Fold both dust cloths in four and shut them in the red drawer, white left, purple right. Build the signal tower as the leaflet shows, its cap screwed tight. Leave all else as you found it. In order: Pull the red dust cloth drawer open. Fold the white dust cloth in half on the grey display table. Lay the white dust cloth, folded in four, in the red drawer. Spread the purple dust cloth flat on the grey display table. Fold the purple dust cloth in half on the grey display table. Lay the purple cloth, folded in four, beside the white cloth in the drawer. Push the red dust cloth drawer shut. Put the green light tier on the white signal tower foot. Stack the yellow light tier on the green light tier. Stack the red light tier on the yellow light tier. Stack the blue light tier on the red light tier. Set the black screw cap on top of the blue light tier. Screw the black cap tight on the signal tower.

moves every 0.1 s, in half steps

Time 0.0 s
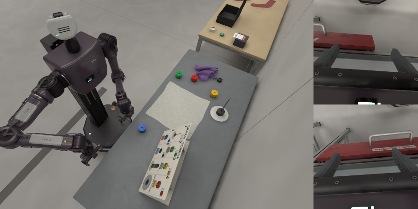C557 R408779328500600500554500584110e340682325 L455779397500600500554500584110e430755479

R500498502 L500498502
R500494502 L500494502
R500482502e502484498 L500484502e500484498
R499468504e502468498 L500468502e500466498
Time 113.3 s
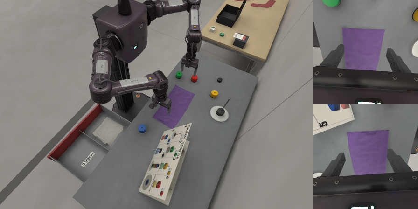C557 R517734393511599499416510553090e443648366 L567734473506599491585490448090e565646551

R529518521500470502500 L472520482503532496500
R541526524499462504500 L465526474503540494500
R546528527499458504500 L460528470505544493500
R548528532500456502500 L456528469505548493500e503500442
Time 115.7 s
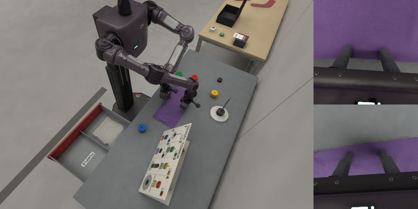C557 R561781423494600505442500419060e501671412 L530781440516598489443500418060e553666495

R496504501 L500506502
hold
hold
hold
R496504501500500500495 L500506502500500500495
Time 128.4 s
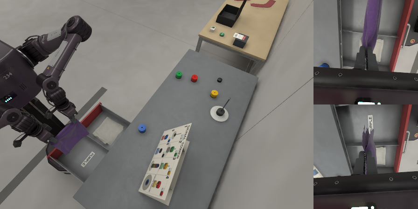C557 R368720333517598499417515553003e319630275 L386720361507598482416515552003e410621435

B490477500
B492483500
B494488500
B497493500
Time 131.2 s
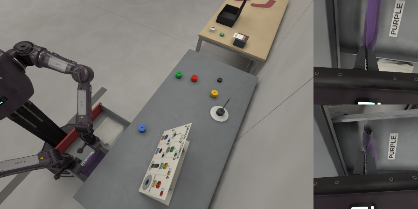C557 R388788311516599499416514552003e329669281 L406788340506598482416514553003e405670409

R446550534495502493500 L446550534495500493500
R445550532495500493500 L444552534495500491500e491544519
R446550534495500491500 L446550532495500491500e488552524
R444550536495500491500e479548505 L446550534493500493500e486548524
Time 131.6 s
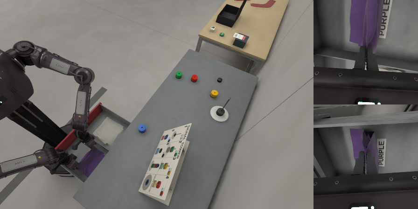C557 R376799319522597495417521552003e324679281 L394799348512597479417521552003e404679414

R446550536495500491500e471554506 L446550536493500493500e484550526
R446548534495500491500e467556507 L446548534495500491500e480552523
R451544529495500493500e469552507 L451544531495500493500e479546519
R458538524497500493500 L458538526495500495500e479542521
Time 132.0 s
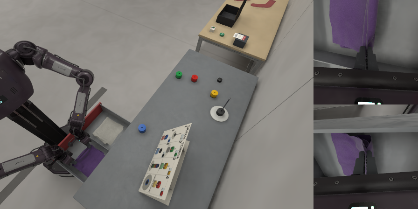C557 R364810326528596492419528551003e317691282 L383810355517595475419528551003e400690420

R464534523497500495500 L464534525497500495500e481536515
R466528523497500495500e484530512 L466528521499500496500e483526505
R469524519e474530508 L469524519499500496500
R474520514498500498527e483522507 L473520516499500496527
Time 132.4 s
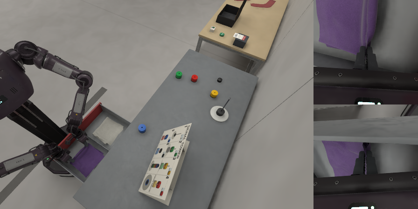C557 R357817331531595490420531551003e313697284 L375817360520594473419531550003e396696422

R484512510 L486512510498500498500
L495504503
hold
hold
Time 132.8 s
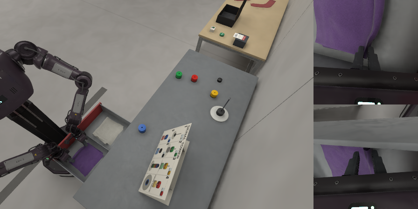C557 R355819332531594489420532550030e313699285 L373819361521594473420532550016e395698422

hold
hold
hold
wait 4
R498500498
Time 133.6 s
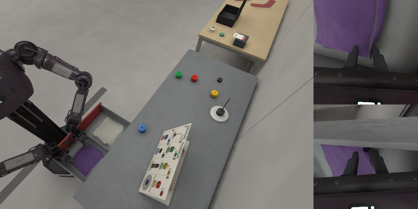C557 R355819332531594489420532550030e313699285 L373819360521594473420532550030e395698422

hold
hold
hold
R495478503 L493478503
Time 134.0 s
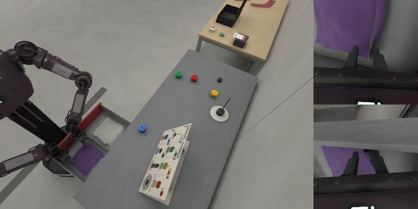C557 R355818331531594489420532550030e313699285 L373818361521594473420532550030e395698422

R491452507502500500500 L489452504502500502500
R489426506502500502500 L491426505501500504500
R493408505501500504500e488462462 L495408503501500504500
R509402495502500502500e491458464 L509402497502496502500
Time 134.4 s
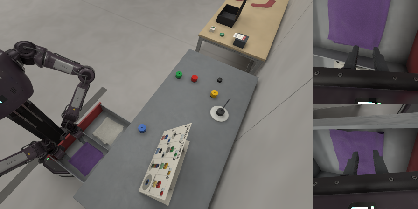C557 R354801332529595491419530551030e310692278 L372801361518595474419530550030e400690427

R522406485502500502540e492460471 L526406492502488502500
R527418482500500502540e495466477 L533416493499470506500
R525432484500500502540e502472486 L536428500497454508500
R520444487502500502540 L535440507495446509500
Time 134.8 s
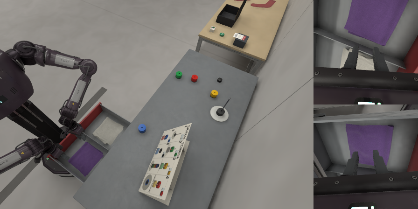C557 R359784329528596492419528551036e309684272 L380783360520595477407526527030e403684435

R520448487502500502540 L533448509494442511500
R520450489499500504540 L531450509496442512500
R518452489499500504540 L533448509497442510500
R518452489502500502538 L533448509497442510500
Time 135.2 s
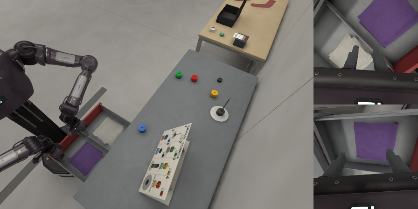C557 R364773326526596493418526551093e310680271 L387772362521596482403518483030e403682440

R518454489 L531450507497442510500
R516460490502500502500 L523458506497450508500
R511470492 L517468505497462506500
R505484495 L510482503497480504500
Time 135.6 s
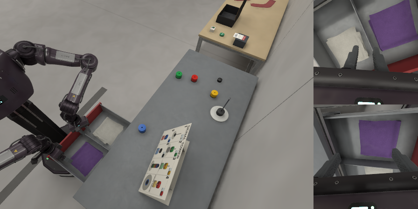C557 R367765324525597494418525551110e310676269 L393763364521597486414512451030e404680440

R500494500
hold
hold
hold
hold
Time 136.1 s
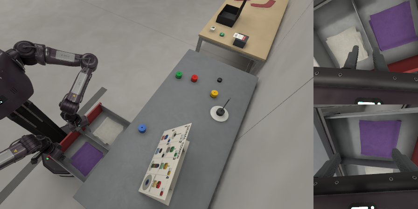C557 R367765324525597494418525551110e310675269 L393763364521597486414511450030e404680441

R494492487490488498475e505484497 L488502514496496497470
R490482472480474497500 L477506531494492497500
R485476465472464496500 L469508544491490495500
R484472461468458495500 L464510547489488494500
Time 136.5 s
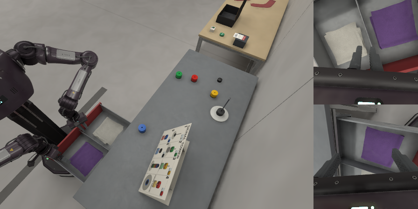C557 R366761317530594484410533528106e310671268 L388765371524595483418511444008e402681447

R486470457466456495500 L462510549489488494500e484496554
R487472455466456495500 L462512549489488492500
R487472455468456495500 L462512547489488494500
R486472457468458495500 L462510547489488494500
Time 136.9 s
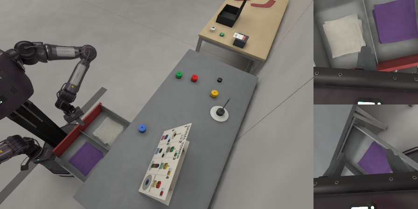C557 R363755307541587473409539487085e304665264 L379768381531592478424510436000e398680460

R487474466472464496500 L469508542491490495500e485472548
R488478474478472497500 L475506533492492497500e498468528
R491482476480474497500 L478504527490492497500e500472514
R493484477480474497500e465468489 L478506525490492497500e509480497
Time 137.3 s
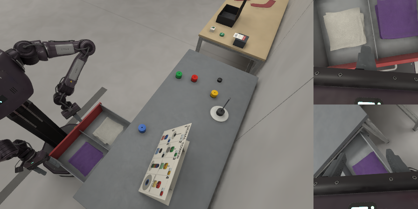C557 R361750301550581469416537460085e296659260 L374770389535590475429508430000e396674468

R491482476482476497500e463464490 L482506526492492497500e516490476
R491482478483476495500e461462492 L482504526492492497500e510508471
R493484481483476495500 L480504527493492495500e493538491
R491484480482476497500e466462497 L479504529495492495500e480552501
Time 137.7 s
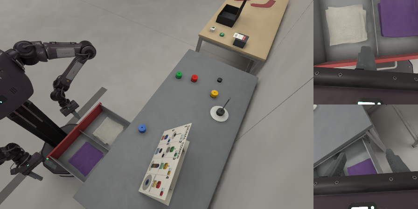C557 R360747296558575468426532440085e288650258 L369771394538588473433506426000e397676464

R493482481482474497500e446482496 L481506531495492495500e480550499
R493482481482474497500e416516495 L481506530493492495500e480548497
R491480476480474497500e397536500 L477506529493492495500e476548500
R490478474479470495500e395534510 L475506533491492495500e466544509
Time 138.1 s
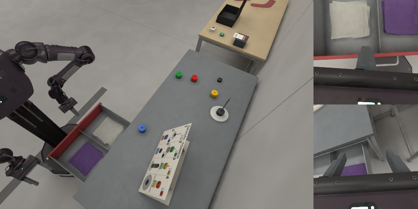C557 R358743291565570470440523423085e270652258 L365772401542586470437504422000e392687465

R490476472475466494500e400526517 L474508537491490495500e451540529
R491472468471462493500e399520527 L471518544491488493500e433536553
R489470468469458493500e397516537 L468530550489488492500e424528559
R488476472472464496500e416508536 L471550542491490495500e432522546
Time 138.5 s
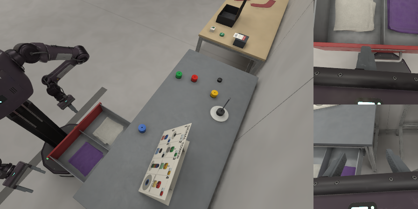C557 R356737284576561477466507406085e247656264 L358778411549581468444501417000e378694474

R491482480478474497500 L477570531492492497500e445524526
R498490488488484498500 L489588517e454526511
L497598506e460532498
L502586500
